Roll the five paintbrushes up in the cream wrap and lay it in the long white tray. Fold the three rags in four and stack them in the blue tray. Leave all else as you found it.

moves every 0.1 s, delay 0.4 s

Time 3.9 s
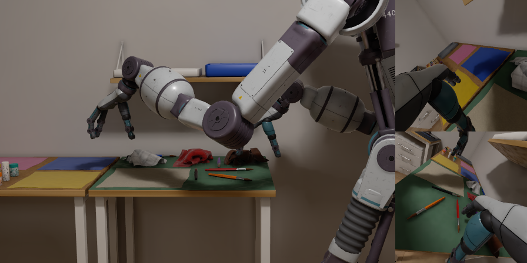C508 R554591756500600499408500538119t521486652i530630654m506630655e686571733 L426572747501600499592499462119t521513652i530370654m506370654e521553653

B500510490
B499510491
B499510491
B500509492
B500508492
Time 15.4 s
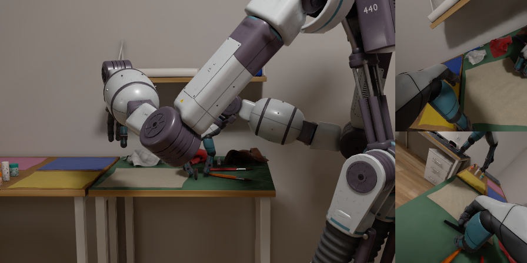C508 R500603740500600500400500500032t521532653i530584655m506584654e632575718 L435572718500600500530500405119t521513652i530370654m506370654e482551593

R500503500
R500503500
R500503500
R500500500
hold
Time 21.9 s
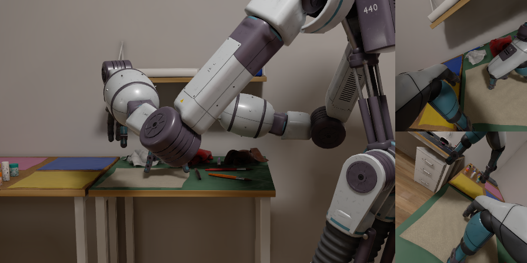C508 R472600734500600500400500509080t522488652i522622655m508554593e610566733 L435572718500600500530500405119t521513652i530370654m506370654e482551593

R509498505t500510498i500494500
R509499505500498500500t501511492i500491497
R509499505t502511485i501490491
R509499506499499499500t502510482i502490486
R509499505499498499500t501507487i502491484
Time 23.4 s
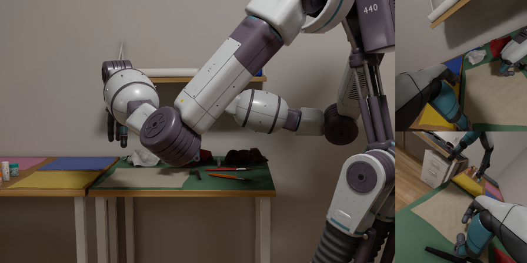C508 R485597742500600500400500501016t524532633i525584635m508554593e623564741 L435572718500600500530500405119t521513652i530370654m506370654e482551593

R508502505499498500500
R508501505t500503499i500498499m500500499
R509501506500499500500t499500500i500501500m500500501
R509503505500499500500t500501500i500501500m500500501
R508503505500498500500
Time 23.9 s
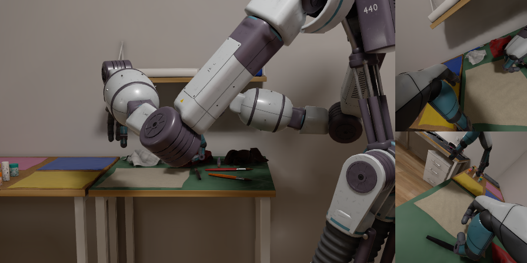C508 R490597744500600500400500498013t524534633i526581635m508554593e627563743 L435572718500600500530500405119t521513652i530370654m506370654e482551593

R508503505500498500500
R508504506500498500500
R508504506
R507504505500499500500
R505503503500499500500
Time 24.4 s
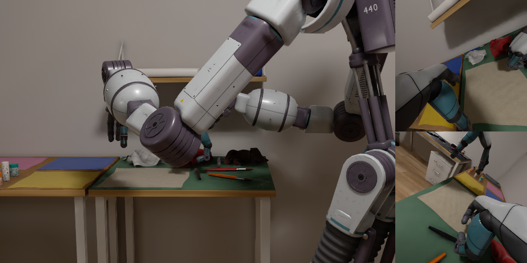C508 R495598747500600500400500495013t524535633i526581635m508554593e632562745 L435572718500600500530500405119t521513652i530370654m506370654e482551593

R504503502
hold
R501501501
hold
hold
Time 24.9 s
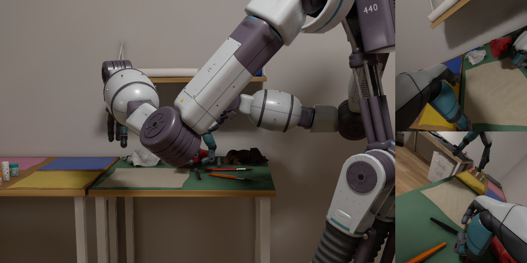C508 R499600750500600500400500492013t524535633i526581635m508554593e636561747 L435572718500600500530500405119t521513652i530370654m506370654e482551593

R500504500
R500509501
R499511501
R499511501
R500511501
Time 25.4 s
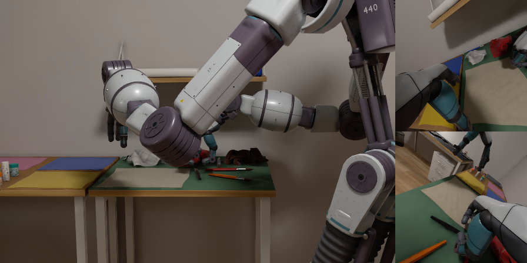C508 R499601750500600500400500492013t524535633i526581635m508554593e637561747 L435572718500600500530500405119t521513652i530370654m506370654e482551593

R500510501
R500506501
hold
hold
hold
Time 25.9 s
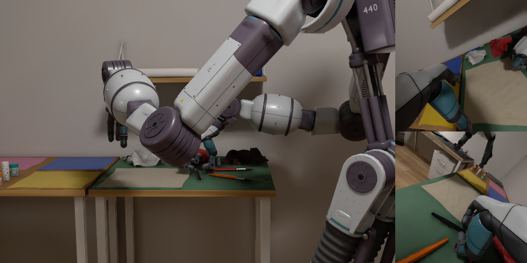C508 R499606751500600500400500492013t524535633i526581635m508554593e637562746 L435572718500600500530500405119t521513652i530370654m506370654e482551593

hold
R500501500
hold
R500501500
R500501500
R500502500
hold
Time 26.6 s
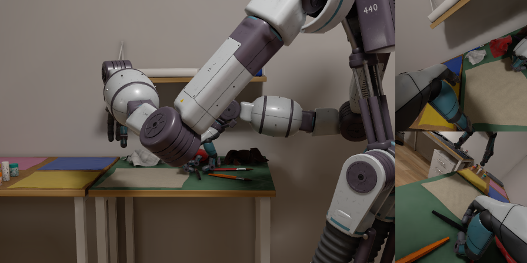C508 R499608751500600500400500492013t524535633i526581635m508554593e637562745 L435572718500600500530500405119t521513652i530370654m506370654e482551593

R500501500
R500501500
hold
R500501500
hold
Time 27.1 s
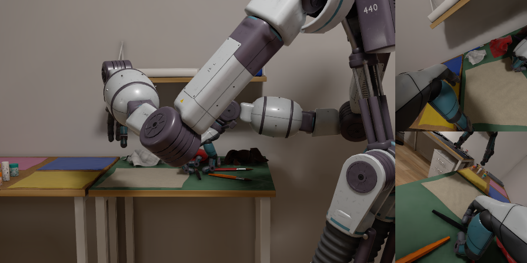C508 R499609751500600500400500492013t524535633i526581635m508554593e637562745 L435572718500600500530500405119t521513652i530370654m506370654e482551593

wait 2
Rt500503500i500497500
Rt500505500i501495500
hold
Ri501495500
Ri500495500
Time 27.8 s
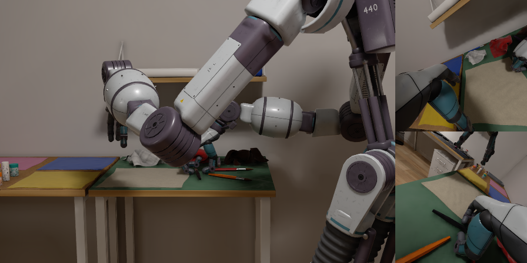C508 R499609751500600500400500492012t524535633i526581635m508554593e637562745 L435572718500600500530500405119t521513652i530370654m506370654e482551593

hold
Rt499502500i500495500
Rt500504500i501495500
Rt500504500
Rt500500499i500500499
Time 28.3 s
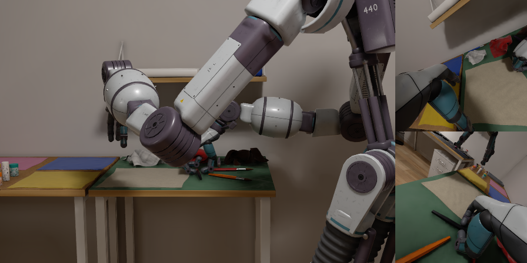C508 R499609751500600500400500492004t525540633i527574635m508554593e637562745 L435572718500600500530500405119t521513652i530370654m506370654e482551593

Rt500501498i500498498m500500498
R500501500t500503498i500497498m500499496
hold
R500501500i501496499m500500496
Rt501504499m500500496
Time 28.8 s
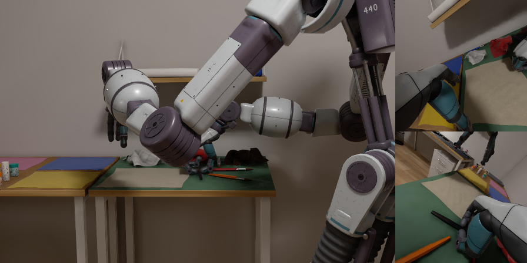C508 R499609751500600500400500492001t524541633i527571635m508554593e637562745 L435572718500600500530500405119t521513652i530370654m506370654e482551593

Rm500500496
R500502500m500500496
hold
R500501500t500504499m500500496
hold
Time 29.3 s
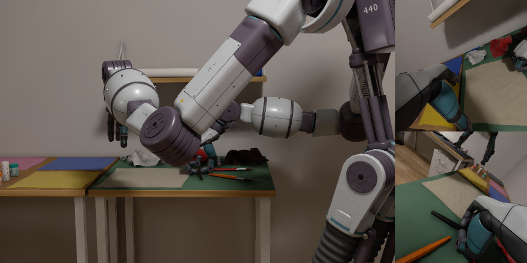C508 R499609751500600500400500492000t524542633i528570635m508554587e637562745 L435572718500600500530500405119t521513652i530370654m506370654e482551593

Rm500500496
hold
Rm500501498
hold
Rm500502499
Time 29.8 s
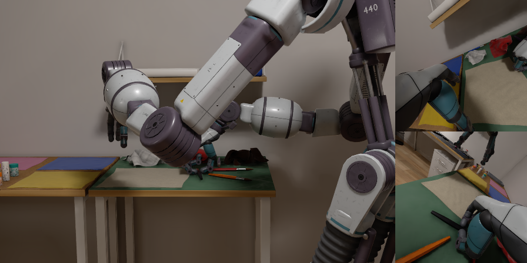C508 R499609751500600500400500492000t524542633i528570635m508554582e637562745 L435573718500600500530500405119t521513652i530370654m506370654e482551593

hold
hold
R500500500
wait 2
R500497500
R500493500
R499490500
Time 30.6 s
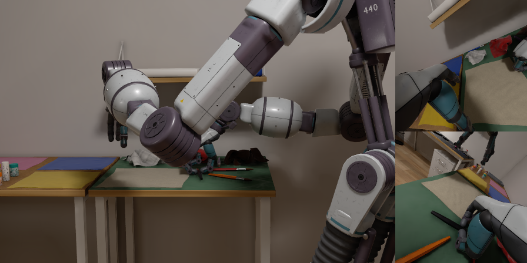C508 R499609751500600500400500492001t524542633i528570635m508556578e637562745 L435572718500600500530500405119t521513652i530370654m506370654e482551593

R499489500
R497490499500502500500
R493491498500503500500
R488493496500503499500
R484493495500504499500
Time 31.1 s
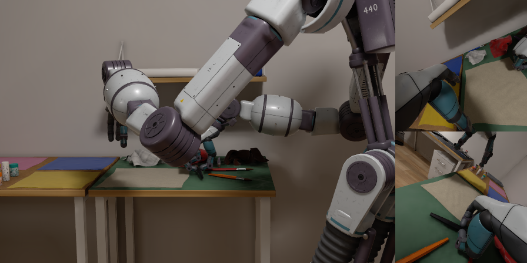C508 R499606751500600500400500492000t524542633i528570636m508556578e637562746 L435572718500600500530500405119t521513652i530370654m506370654e482551593

R482494494500504500500
R481495494500503500500
R481497494500503500500
R482498495500504500500
R483498495501503501500
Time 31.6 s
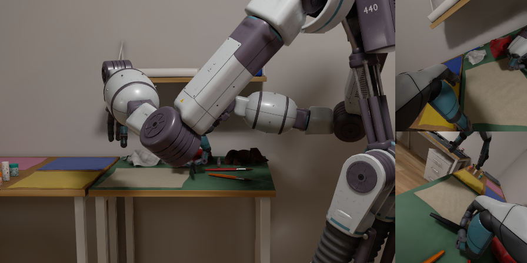C508 R493602749501600500400501498000t524542633i528570636m508556578e632563745 L435572718500600500531500405119t521513652i530370654m506370654e482551593

R484499495501502501500
R484502495500502500500
R485504496500502500500
R485505496500502500500
R486505496500502500500
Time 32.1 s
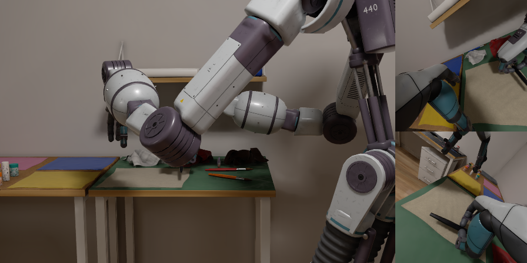C508 R483600747500600500400500504000t524542633i528570636m508556578e622564742 L435572718500600500530500405119t521513652i530370654m506370654e482551593

R486506496
R487507497501502501500
R489507498
R492505498500501500500
hold
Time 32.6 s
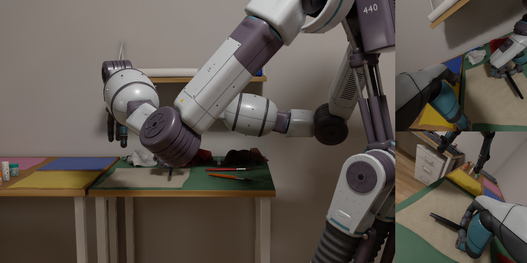C508 R475602744501600499400501507000t524542633i528570636m508556578e614564738 L435572718500600500531500405119t521513652i530370654m506370654e482551593

R499501499
hold
Rt501503499i500495497
hold
R500502500500502500500
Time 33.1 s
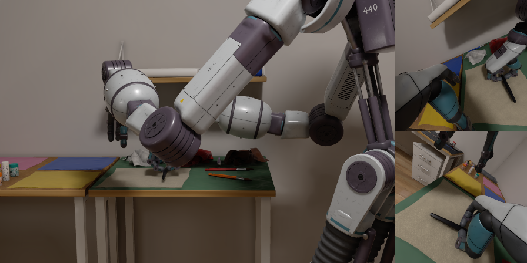C508 R471605744501600500400501509000t524542633i528570636m508556578e609564736 L435572718500600500530500405119t521513652i530370654m506370654e482551593

R501504500500503500500
R501505500500504501500
R500504500500504501500
R500504500500504500500
R500504500501504500500
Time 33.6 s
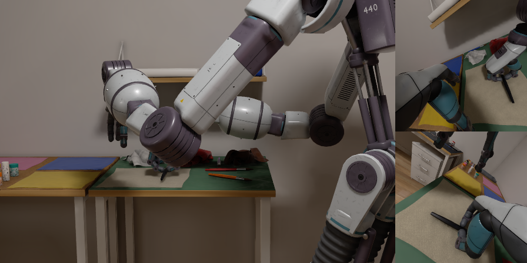C508 R471606743500600500401500511001t524542633i527570635m508556578e609564736 L435572718500600500530500405119t521513652i530370654m506370654e482551593

R500504500
R500502500500501500500
hold
hold
Rt501503499i501497498
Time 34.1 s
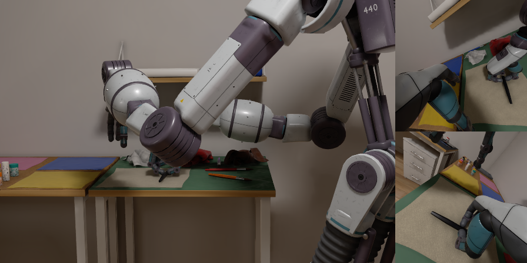C508 R471608743500600500402500518001t524542633i527570635m508556578e610566732 L435572718500600500530500405119t521513652i530370654m506370654e482551593

Rt500501500i500499500
Rt500499500i500501500
hold
Rt500499500i500501500
Rt500498500i500504500m500499503
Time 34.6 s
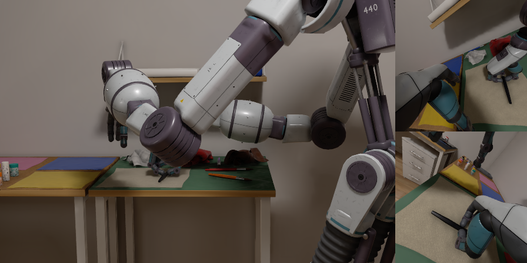C508 R471608743500600500402500519001t525542633i527570635m508556578e610566732 L435572718500600500530500405119t521513652i530370654m506370654e482551593

Rt500495500i499508500m500498508
Rt500492501i499510500m500498509
Rt500495500m500499509
Rt500498500m500500507
Rm500501505
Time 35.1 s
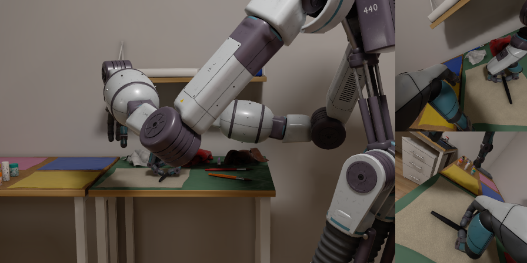C508 R471608743500600500402500519003t524540633i527573635m508555580e610566732 L435572718500600500530500405119t521513652i530370654m506370654e482551593

hold
hold
R500498500
R500492500
R500486500
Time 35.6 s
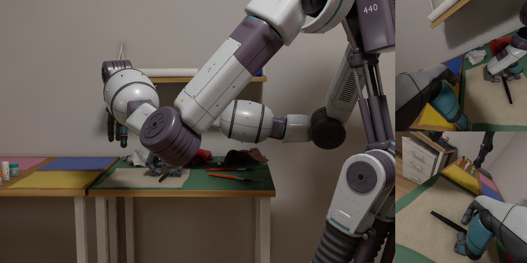C508 R471608744500600500402500519013t524535633i526581635m508554592e610566732 L435572718500600500530500405119t521513652i530370654m506370654e482551593

R501485500500503500500e499497505
R502486501500507500500e501497506
R506488501500511500500e504498506
R510490502500513500500e506502500
R515492503500514500500e509506493
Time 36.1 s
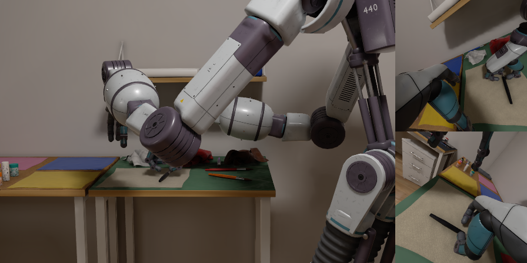C508 R471604744499600500402499519013t524535633i526581635m508555593e609566733 L435572718500600500530500405119t521513652i530370654m506370654e482551593

R518492503500514500500
R521493504500514500500
R524495505500514499500
R526496506500514499500
R526496506501514499500
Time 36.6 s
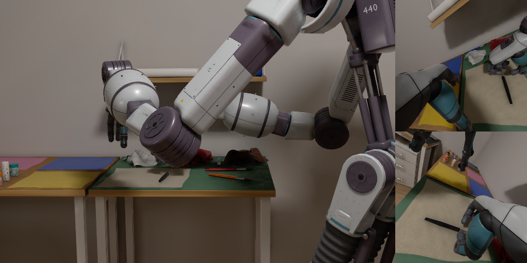C508 R476599745499600500409500541013t524535633i526582635m508555593e613567733 L435573718500600500530500405119t521513652i530370654m506370654e482551593

R527497506501514499500
R527498506500514499500
R526499507500514499500
R524499507501514499500
R522500507501514499500e510504491
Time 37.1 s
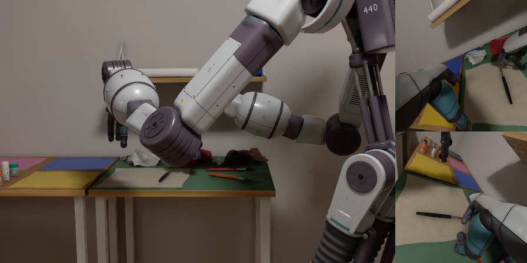C508 R490595747499600500423500563013t524535633i526582635m508555593e621571727 L435572718500600500530500405119t521513652i530370654m506370654e482551593

R520501507500514499500
R520502508500513499500
R520504508501513499500
R520504509501514500500
R520505509500514500500
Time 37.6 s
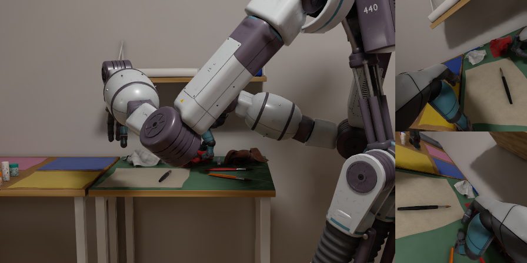C508 R503595751499600500442500582013t524535633i526582635m508555593e629574720 L435572718500600500530500405119t521513652i530370654m506370654e482551593

R520507510500514499500
R519507511500514499500
R519508511500514499500e505502493
R519509512501514499500
R519510512501513499500
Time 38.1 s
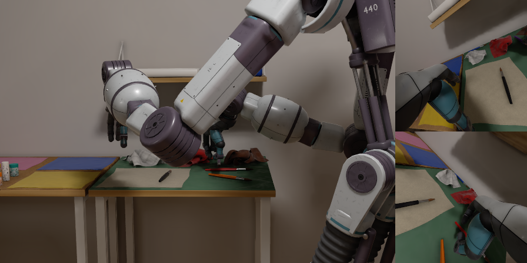C508 R515597756499600499465500594013t524535633i526582635m508555593e633577714 L435572718500600500530500405119t521513652i530370654m506370654e482551593

R518510511500512500500
R514507510500510500500
R510505507501508499500
R505503503
hold
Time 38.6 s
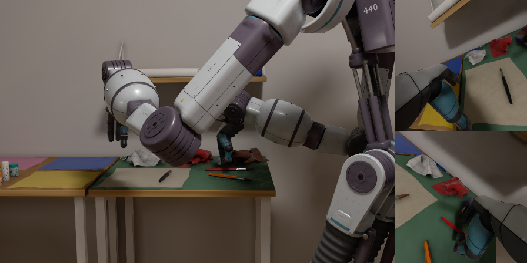C508 R525602762500600500491500600013t524535633i526582635m508555593e636578709 L435572718500600500530500405119t521513652i530370654m506370654e482551593

R500500500500500500500
hold
R500501500
R499504499
R499506499
R499507499e503499506
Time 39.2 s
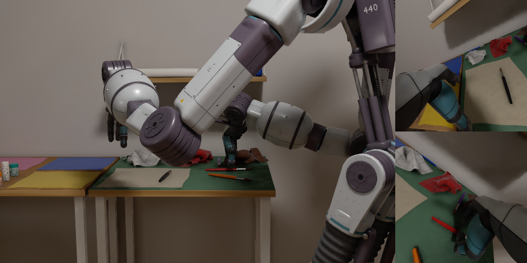C508 R529604764500600500500500600013t524535633i526582635m508555593e636579706 L435572718500600500530500405119t521513652i530370654m506370654e482551593

R499507499e505498511
R500507499e504498507
R499506499
hold
hold
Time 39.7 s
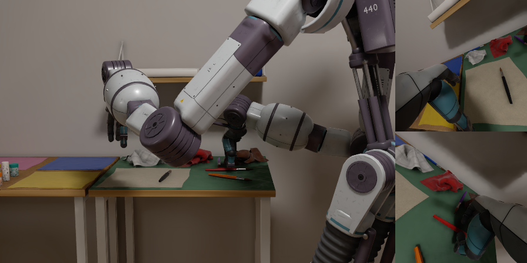C508 R528606764500600500500500600013t524535633i526582635m508555593e637579707 L435572718500600500530500405119t521513652i530370654m506370654e482551593

hold
hold
hold
R500501500
hold
R500501500
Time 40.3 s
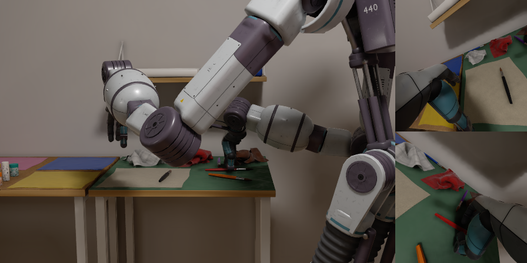C508 R528608763500600500500500600013t524535633i526582635m508555593e638578708 L435572718500600500530500405119t521513652i530370654m506370654e482551593

R500501500
R500502500
hold
R500501500
R500501500
hold
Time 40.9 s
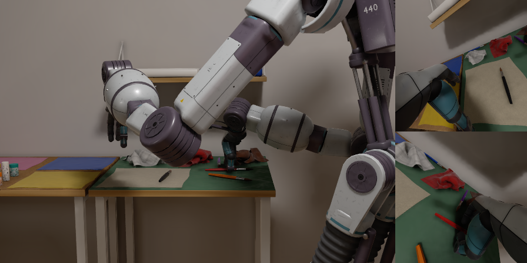C508 R528609763500600500500500600013t524535633i526582635m508555593e638578708 L435572718500600500530500405119t521513652i530370654m506370654e482551593

R500501500
hold
hold
hold
Rt500504500i500496500
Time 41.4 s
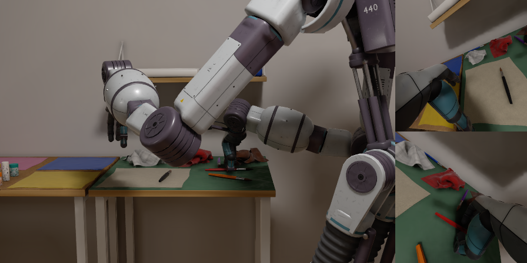C508 R528609763500600500500500600013t524535633i526582635m508555593e638578708 L435572718500600500530500405119t521513652i530370654m506370654e482551593

Rt500505500i500495500
Ri501495500
Ri501495500
Ri501495500
Rt500501500i500495500
Rt499503500i500495500
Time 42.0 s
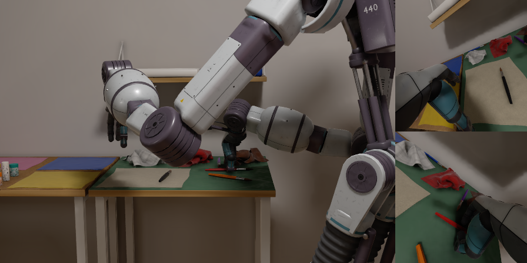C508 R528609763500600500500500600007t524538633i526578636m508555593e638578708 L435572718500600500530500405119t521513652i530370654m506370654e482551593

Rt499504500i500495500
Rt500505500i501495500
Rt500500499i500499499
R500501500t501502498i501498498m500500499
Rt501503497i501496497m500499496
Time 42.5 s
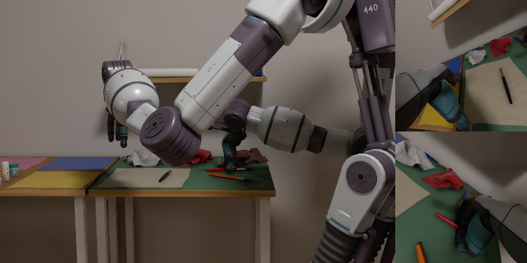C508 R528609763500600500500500600001t524541634i527571636m508555593e638578708 L435572718500600500530500405119t521513652i530370654m506370654e482551593

Rt501504498
Rm500500496
R500501500t500504499m500500496
Rm500500496
R500502500m500500496
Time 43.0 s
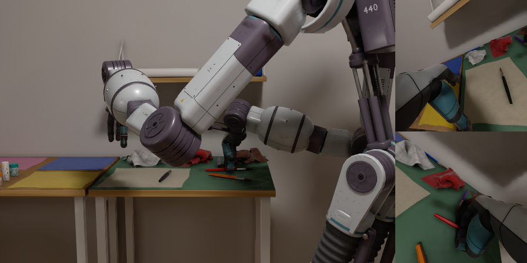C508 R528610763500600500500500600000t524542633i528569635m508554590e638578708 L435572718500600500530500405119t521513652i530370654m506370654e482551593

hold
R501501500m500500496
hold
Rm500500496
R500501500
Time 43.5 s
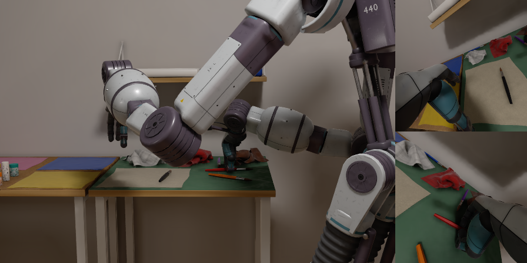C508 R528610763500600500500500600000t524543633i528569635m509554584e638578708 L435572718500600500530500405119t521513652i530370654m506370654e482551593

Rm500501498
hold
hold
hold
hold
hold
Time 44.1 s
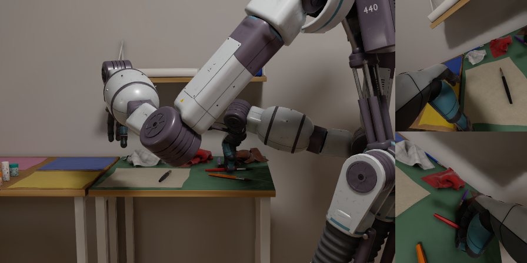C508 R528610763500600500500500600000t524543633i528569635m509555579e638578708 L435572718500600500530500405119t521513652i530370654m506370654e482551593

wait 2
R500495500
R500489500500499500500
R499487500500496500500
R498488499500493500500
R494489498500490500500
R490491497500488500500
R487492496499487500500
R484492495499487500500
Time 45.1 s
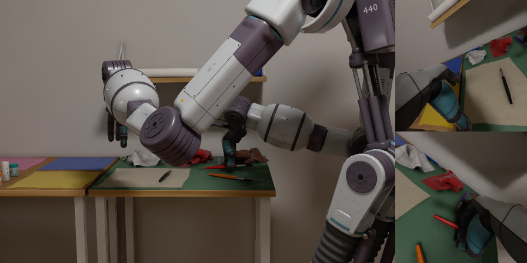C508 R528606763500600500498500600000t524543633i528569635m509555579e638578709 L435572718500600500530500405119t521513652i530370654m506370654e482551593

R481493494500487500500e494496514
R479494493500488500500e493496514
R477494493500488501500
R476495491499487501500
R476497491499487500500t502503499i500496498m500501500
